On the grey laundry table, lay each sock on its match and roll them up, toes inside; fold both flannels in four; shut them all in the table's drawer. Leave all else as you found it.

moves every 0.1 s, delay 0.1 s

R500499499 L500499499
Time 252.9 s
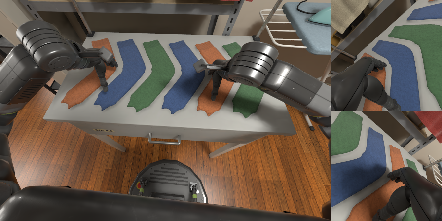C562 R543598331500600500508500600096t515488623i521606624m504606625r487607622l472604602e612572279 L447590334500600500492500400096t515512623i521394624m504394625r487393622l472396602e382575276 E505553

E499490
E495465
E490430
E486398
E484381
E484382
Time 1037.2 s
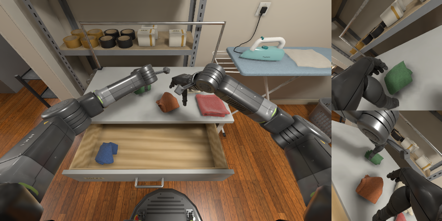C550 R514604363491598515450483585096t516488623i521604625m504606625r487607621l472604603e597583298 L467617398487596525542528414080t515501624i521406626m504406626r487406621l472405607e426578308 E500549

L497502509500499499500t500494500i500504500l500502501
L497504510i500504500m500504500l500503501
L497504511499499500500t500494500m500501499
L497506511499499500500t500499500m500501500
L497506510l500501500
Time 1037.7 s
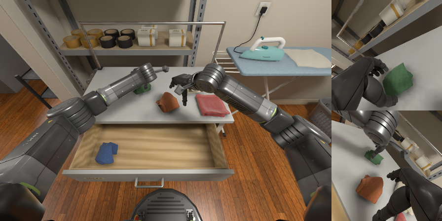C550 R514604363491598515450483585096t516488623i521604625m504606625r487607621l472604603e597583298 L465619403487596524543527414067t515493624i521411626m504411625r488411621l472410609e430577309 E500549

L497508508500499499500l500501501
L498509506500499500500l501502501
L497510504l501501501
L499510502500499500500l500499500
L498511501e505501500
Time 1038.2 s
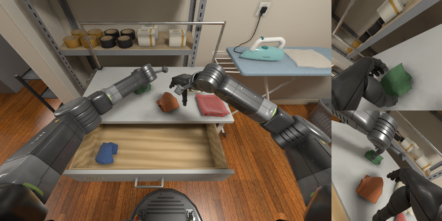C550 R514604363491598515450483585096t516488623i521604625m504606625r487607621l472604603e597583298 L464623407487596523545526415067t515494624i521411626m504412626r488411621l473412609e434578310 E500549

L499512500e505501500
L499512501
L499511500
L499511500
L499510499
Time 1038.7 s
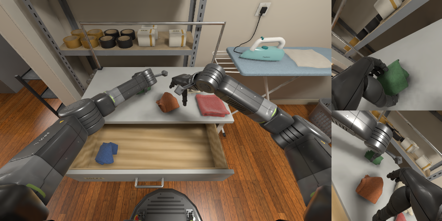C550 R514605363491598515450482585096t516488623i521604625m504606625r487607621l472604603e597583298 L464630407487597523545526415067t515494624i521411626m504412626r488411621l472409609e437579309 E500549

L500508499
L500505499
hold
hold
hold
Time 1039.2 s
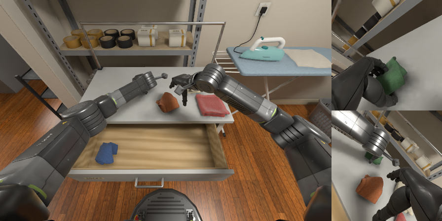C550 R514605363491598515450483585096t516488623i521604625m504606625r487607621l472604603e597583298 L464633408487596523545526415067t515494624i521411626m504412625r488411621l472409609e438580309 E500549

hold
hold
hold
hold
Lm501500499
hold
hold
hold
hold
Lm499500501
hold
hold
hold
hold
hold
hold
Lm500501500
hold
hold
Lm501500500
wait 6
Lm499500500
Lt500496500i500503500m499503500r500504500l500503500
L499499500t500494500i500505500m500505500r500505500l500505500
L498499500499500499500m500505500r500505500l500505500
L498499501500500500500t500495500i500505500m500505500r500505500l500505500
L498499502502500501500t500496500i500505500m500505500r500505500l500506500
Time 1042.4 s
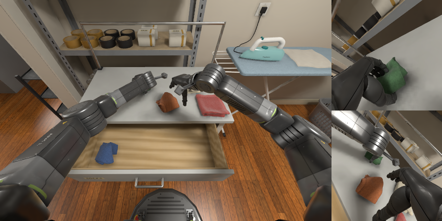C550 R514605363491598515450483585096t516488623i521604625m504606625r487607621l472604603e597583298 L464633408488597522546525415058t515489624i521416625m504417625r488416621l473415609e438580309 E500549

L499499502503500501500t500496500i500505500m500505500r500505500l500506500
L499499501503500501500t500496500i500505500m500505500r500505500l500506500
L498499501503500501500t500496500i500505500m500505500r500505500l500506500
L498500502504500502500t500496500i500505500m500505500r500505500l500506500
L498500502504500502500t500496500i500505500m500505500r500505500l500505500
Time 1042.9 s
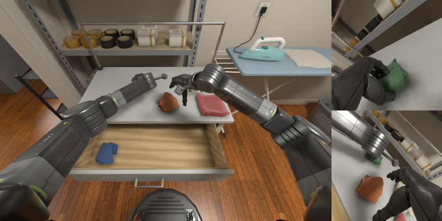C550 R514605363491598515450483585096t516488623i521604625m504606625r487607621l472604603e597583298 L463633409485595527545530416044t515483624i521423626m504424625r488424621l472425609e439581309 E500549

L499500501504500503500t500496500i500506500m500505500r500505500l500505500
L498499501505500503500t500496500i500506500m500505500r500505500l500505500
L498499501506500503500t500496500i500506500m500505500r500505500l500505500
L497500502506500503500t500496500i500506500m500505500r500505500l500505500
L498500502507500503500t500495500i500506500m500506500r500505500l500505500
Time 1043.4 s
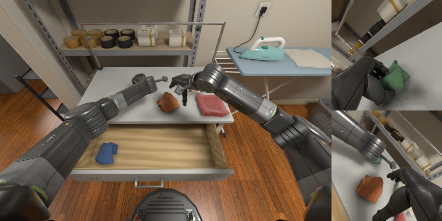C550 R514605363491598515450483585096t516488623i521604625m504606625r487607621l472604603e597583298 L462633411481592534543539419032t515479624i521431626m504431626r488432622l472434609e439582309 E500549

L498500501508500504500t500495500i500507500m500506500r500505500l500505500
L498500501509500504500t500494500i500507500m500506500r500505500l500505500
L498501501508500504500t500494499i500508499m500506499r500505500l500505500
L499501500507500503500t500493499i500509499m500507499r500505500l500505500
L499500499504500502500i500508499m500507499r500506500l500505500
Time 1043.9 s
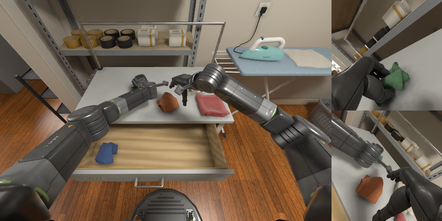C550 R514605363491598515450483585096t516488623i521604625m504606625r487607621l472604603e597583298 L461633412475585546540552425021t515474625i521439626m504439626r487439622l472442609e440584308 E500549

Lt500499500i499508499r500506500l501505500
Li499506499m500507499r500506500l501505500
Li500503499m500507499r500506499l500505500
Lm500507499r500507499l500504500
Lm501508499r500507499
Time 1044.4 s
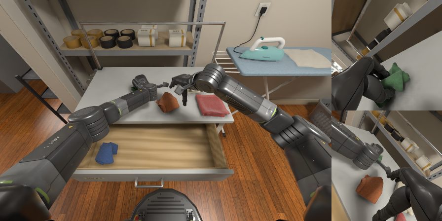C550 R514605364491598515450482585096t516488623i521604625m504606625r487607621l472604603e597583298 L461633413474584548539554426018t515476625i521442627m503444627r487447622l472450609e440585308 E500549

Lt500490498i499507498m501504498r501505499
Lt501483497i499511497m501505497
Lt501477494i499514496m501507496
Lt501478494i499513495
Lt501478494i499513495m500508496
Lr501504498
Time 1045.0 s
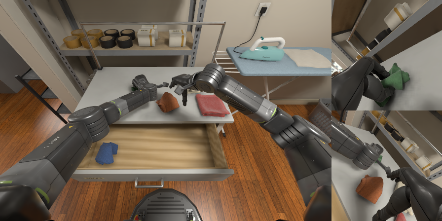C550 R514605364491598515450482585096t516488623i521604625m504606625r487607621l472604603e597583298 L461633413474584548539555426012t515472625i522445626m504445626r487450622l472451609e440585308 E500549

hold
Li498513495m501509496
Lr500503498
Li498514495
L500498499
L500495499t502478493r501503499
L499491499
L499488498
L499485497t502478494
L500484496499502499500
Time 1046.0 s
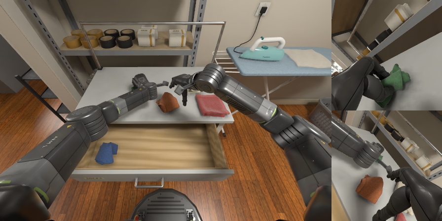C550 R514605363491598515450483585096t516488623i521604625m504606625r487607621l472604603e597583298 L461631412474584548539554426011t515472625i521445627m504446626r488450622l472451609e438584307 E500549

L499484495497503499500e485491502
L498484494496504498500i499514495
L499485493496504498500
L499485491496504498500t501477493m501509496
L499486490496503498500
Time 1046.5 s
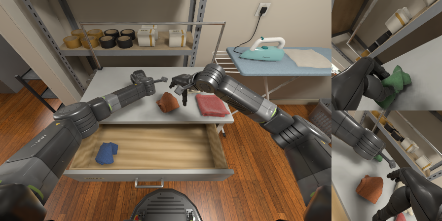C550 R514605363491598515450482585096t516488623i521604625m504606625r487607621l472604603e597583298 L461624410478587545537550422011t515472625i521446627m504446626r488450622l472451609e431581308 E500549

L498487489497503498500i499514495
L499490490497503499500
L499491491498503499500
L500493493498502499500
Lt501476493
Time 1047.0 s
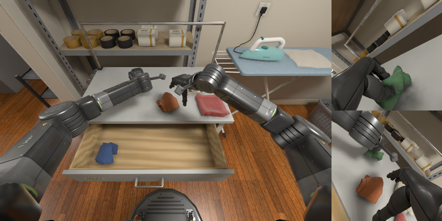C550 R514605363491598515450483585096t516488623i521604625m504606625r487607621l472604603e597583298 L461619406482589541534545417011t516473625i521446627m505447626r488450622l472451609e424579307 E500549

hold
hold
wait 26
L498496495499503500500
L497493491499506500500
L496490487498508500500
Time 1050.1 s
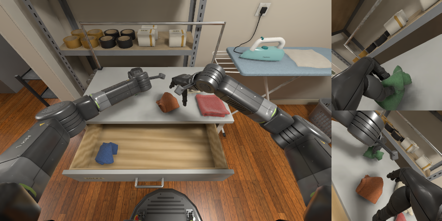C550 R514605363491598515450483585096t516488623i521604625m504606625r487607621l472604603e597583298 L461618404484590540533544416011t516473625i521446627m505447626r488450622l472451609e422579306 E500549

L497489486498509499500
L497488485497510499500
L496487484497511499500e474490492
L496488482497511500500
L497488481497512500500
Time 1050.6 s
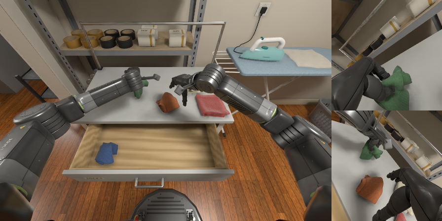C550 R514605363491598515450483585096t516488623i521604625m504606625r487607621l472604603e597583298 L460613398491592539520540411011t516473625i521446627m505447626r488451622l472451609e411576303 E500549

L498491479497513499500
L498491479497514499500
L497494478497514499500
L498496477497514500500m500509497
L499498475497515500500i499514495
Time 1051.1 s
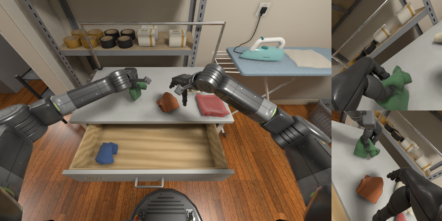C550 R514605363491598515450483585096t516488623i521604625m504606625r487607621l472604603e597584298 L459610389499593536500536407011t517473625i521446627m505447626r488451622l472451609e399573297 E500549

L500499473497516501500
L500499471498516501500t499475493i498515495e478489484
L501499470498516501500m500509496
L502500470498517501500
L504500469498517501500t499474492
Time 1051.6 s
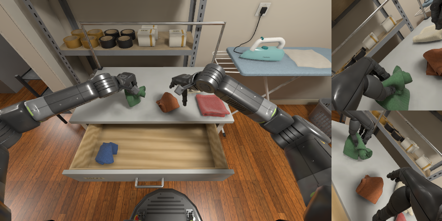C550 R514605364491598515450483585096t516488623i521604625m504606625r487607621l472604603e597583298 L459609376507595531476532408010t518473626i522447626m504449627r488451622l472451609e388568289 E500549

L505501468498517501500i498515494
L506500468497517501500
L506501468497518501500
L506501468498518501500
L507502467498518501500
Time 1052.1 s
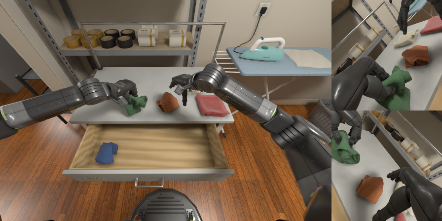C550 R514605364491598515450483585096t516488623i521604625m504606625r487607621l472604603e597583298 L462610361513596525451528418010t519473626i520447626m503449627r488452621l472451609e381564282 E500549

L508501468498518501500
L508501470497518501500e493486494
L509502471498517501500
L509504472498517501500
L512507471499517501500
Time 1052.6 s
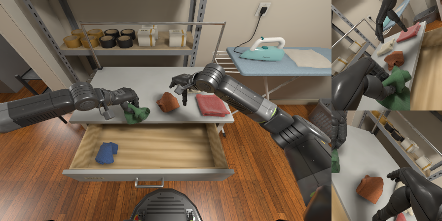C550 R514604364491598515450483585096t516488623i521604625m504606625r487607621l472604603e597583298 L466611346518597517428525435009t519473626i520447626m503450627r488452621l472451609e377559277 E500549

L513510471499518501500
L515513470499517501500
L516515472499517501500
L516518473499516501500
L516519477500516501500
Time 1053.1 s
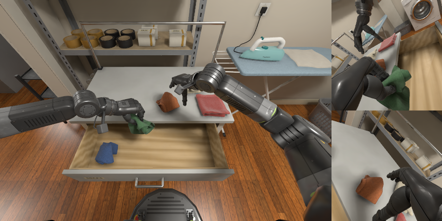C550 R514604364491598515450483585096t516488623i521604625m504606625r487607621l472604603e597583298 L472617332520597510413522457009t520472626i520447626m503450627r488452621l472451609e377560277 E500549

L515520480500515501500
L513520484500515501500
L511520487499514501500
L509521490500512501500e510510509
L508522492500509500500e510511508
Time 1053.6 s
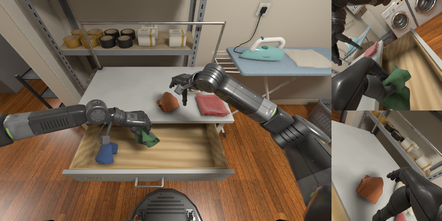C550 R514604364491598515450483585096t516488623i521604625m504606625r487607621l472604603e597583298 L478627323520598504404521480009t520472626i520447626m503450627r488452621l472451609e380565281 E500549

L507524494500507500500
L506525495500507500500
L505524496500507500500
L504523497500506500500
L503523497500505500500
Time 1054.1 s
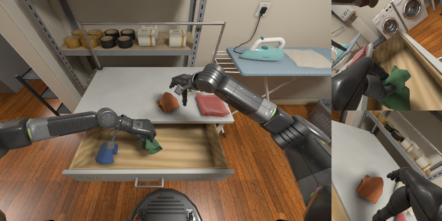C550 R514605364491598515450483585096t516488623i521604625m504606625r487607621l472604603e597583298 L482639321521598502402521493009t521472626i520447626m503450627r488452621l472451609e385572284 E500549

L503520498501505500500
L502512499
hold
L500499499500500501500
L500499499
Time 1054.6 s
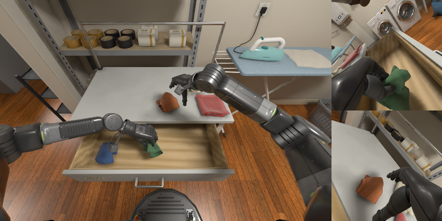C550 R514605364491598515450483585096t516488623i521604625m504606625r487607621l472604603e597583298 L483647320521598501402521499009t521472626i520446626m503450627r488452621l472451609e388578284 E500549

hold
hold
hold
hold
hold
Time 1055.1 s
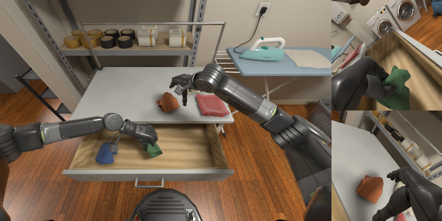C550 R514605364491598515450483585096t516488623i521604625m504606625r487607621l472604603e597583298 L483647320520598500402520499009t521472626i520447626m503450627r488452621l472451609e388578285 E500549

hold
hold
hold
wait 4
L500500499
L499503499
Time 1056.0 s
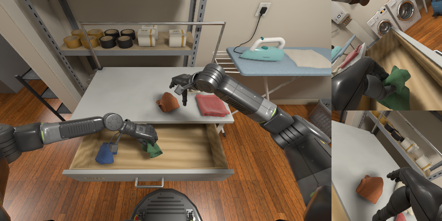C550 R514605364491598515450483585096t516488623i521604625m504606625r487607621l472604603e597583298 L483647320520598500402520499009t521472626i520447626m503450627r488452621l472451609e388577285 E500549

L497507499
L496509499
L495511499
L494512499
L492513499e499504497
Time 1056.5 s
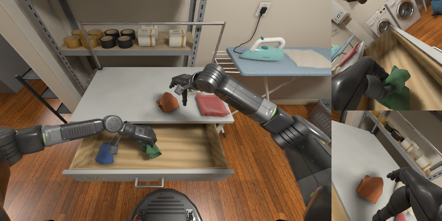C550 R514605364491598515450483585096t516488623i521604625m504606625r487607621l472604603e597583298 L481651320520598500402520499009t521472626i520447626m503450627r488452621l472451609e388579284 E500549

L491512499
L490512500
L488512499
L486512499
L484510499
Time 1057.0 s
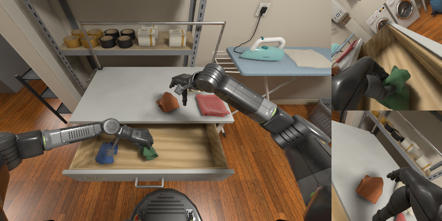C550 R514604364491598515450483585096t516488623i521604625m504606625r487607621l472604603e597583298 L476657320520598500402520499009t521472626i520447626m503450627r488452621l472451609e387582281 E500549

L483510499
L482510499
L481510500
L481510499
L482510500
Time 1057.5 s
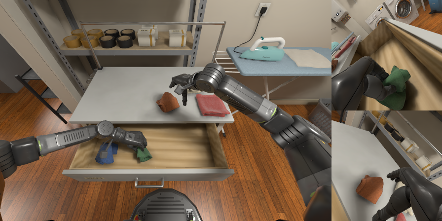C550 R514604364491598515450483585096t516488623i521604625m504606625r487607621l472604603e597583298 L467663320520598500402520499009t521472626i520447626m503450627r488452621l472451609e385584277 E500549

L483511499
L483510500
L483510500e498501495
L483509500e498500496
L483509499
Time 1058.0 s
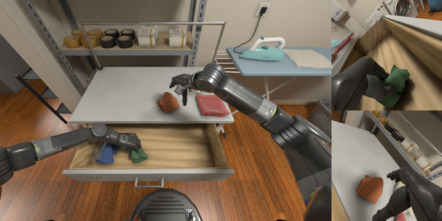C550 R514605364491598515450483585096t516488623i521604625m504606625r487607621l472604603e597584299 L459668320520598500402520499009t521472626i520447626m503450627r488452621l472451609e383586273 E500549

L484508499
L485507499
L486507500
L487507499
L488505500
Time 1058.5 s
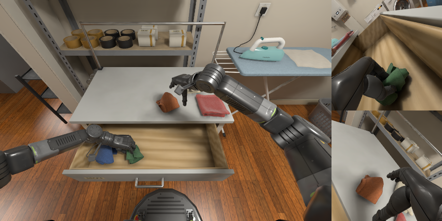C550 R514605364491598515450483585096t516488623i521604625m504606625r487607621l472604603e597584299 L451673320520598500402520499009t521472626i520447626m503450627r488452621l472451609e383587271 E500549

L489505499
L490505499
hold
L497503499
hold
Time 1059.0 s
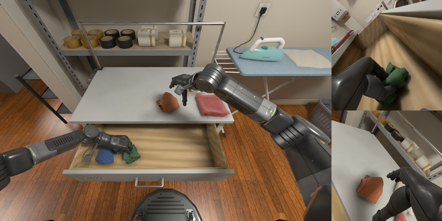C550 R514605364491598515450483585096t516488623i521604625m504606625r487607621l472604603e597584299 L447674321521598500402521499009t521472626i520446626m503450627r488452621l472451609e382588269 E500549

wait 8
L499501499
L499499499
L499497499
L499497499
L500497499
hold
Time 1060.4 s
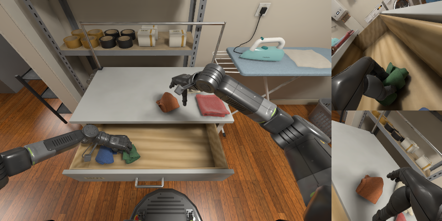C550 R514605364491598515450483585096t516488623i521604625m504606625r487607621l472604603e597584299 L447673320521598500402521499009t521472626i520446626m503450627r488452621l472451609e382587269 E500549

hold
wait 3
L498499499t496478494i501512496m501504497r500498500l499497501
L496498499t495493497i502497500m500490500r499488501l497489502
L494499499500500499500t494509499i501482501m500473502r499472501l498476501
L494499499t495514499i499475499m501475499r500471500l501475500
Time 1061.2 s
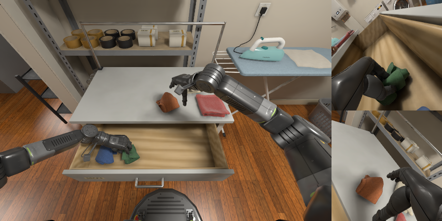C550 R514605364491598515450483585096t516488623i521604625m504606625r487607621l472604603e597583298 L446672320520598500402520499012t520472626i522445627m503446627r488448621l471447610e381587269 E500549

L494499499500500499500t497515499i499477496m501482498l502481499
L495499499500500499500i499483495l502489498
L496500499500500499500t500503500i500495499l501494499
L497500499500500499500i500501501l501497499
L498500499500500499500t500499500
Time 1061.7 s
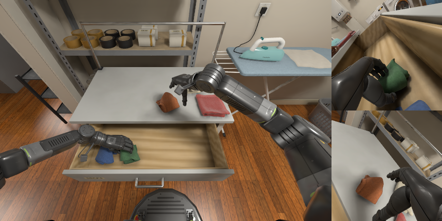C550 R514605364491598515450483585096t516488623i521604625m504606625r487607621l472604603e597583298 L444673320522597500403522499055t515488624i521416624m504420625r488419621l472418610e381587267 E500549

L498500499500500499500t500499500
L497500499500500499500i500501500
L497500500500500499500
L497500500500500499500
L498500500500500499500
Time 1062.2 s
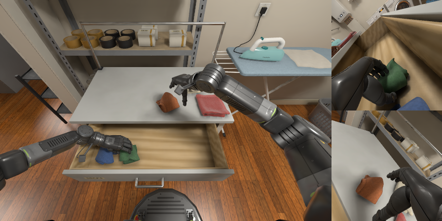C550 R514605364491598515450483585096t516488623i521604625m504606625r487607621l472604603e597583299 L442673320524597500403524499052t515487624i521419625m504420625r488419621l473417609e381588267 E500549

L498500499500500499500
L499500499500500499500
L500495499
L501489499e495492500
L501483499e493489500
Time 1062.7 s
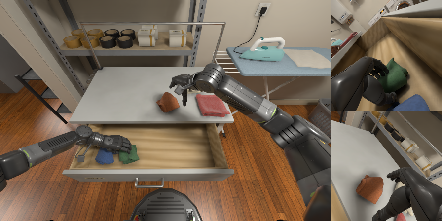C550 R514605364491598515450483585096t516488623i521604625m504606625r487607621l472604603e597583298 L441673320526597500403526499052t515487624i521419625m504419625r488419621l473417609e381588266 E500549

L502481499e493488499
L503479499500500501500e493487498
L504477499500500503500
L505475499500500505500
L506474499500500506500
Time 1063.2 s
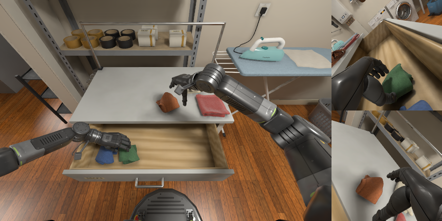C550 R514605364491598515450483585096t516488623i521604625m504606625r487607621l472604603e597584299 L442665320524597500403524499052t515487624i521419625m504419625r488419621l473417609e378582266 E500549

L506474499500499505500
L507473499500497504500
L508473500500494503500
L510474500500491503500
L511475501500490502500
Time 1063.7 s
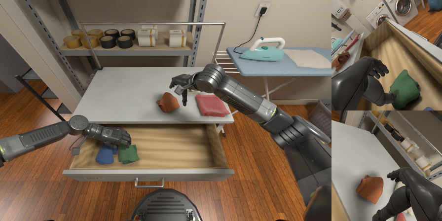C550 R514605364491598515450483585096t516488623i521604625m504606625r487607621l472604603e597584298 L444652320517599501401517495052t515487624i521419625m504419625r488419621l473417609e374574265 E500549

L513476502500489502500
L514476503500490501500
L515477504500490502500e498487504
L515478504499490502500
L515480504500491502500
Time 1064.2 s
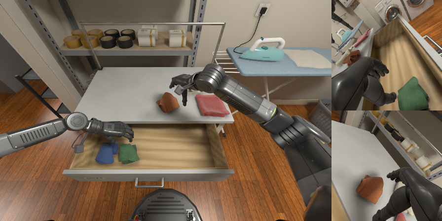C550 R514605364491598515450483585096t516488623i521604625m504606625r487607621l472604603e597584299 L450641322513599503403513479052t515487624i521419625m504419625r488419621l473417609e372569264 E500549

L515483504500492501500
L514484504500492501500
L513485504499493501500
L511487503500494501500
L508492502
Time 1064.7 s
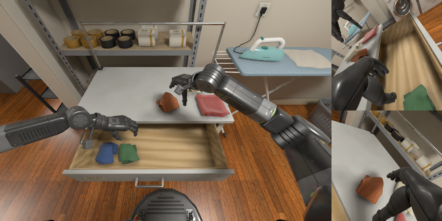C550 R514605364491598515450483585096t516488623i521604625m504606625r487607621l472604603e597584299 L456633324510599504407511465052t515487624i521419625m504419625r488419621l473417609e373565268 E500549

hold
hold
hold
hold
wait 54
R508498498 L502495500500497500500t500502500i500499500m500498500r500498500l500498500
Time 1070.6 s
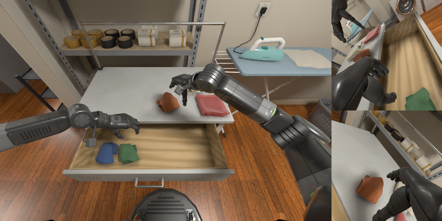C550 R514605364491598515450483585096t516488623i521604625m504606625r487607621l472604603e597584298 L458632325509599504408510463052t515487624i521419625m504419625r488419621l473417609e373565269 E500549

R516498497 L504492501500495499500t500507500i500493500m500493500r500493500l500492500
R524498496501500500500 L506488503501493499500t500511500i500489500m500489500r500489500l500492499
R527498495e522495486 L507488503501492499500
R530497495501501501500e524493484 L507486503501492500500l500497499
R532497495501501501500 L507486504501491499500m500499500
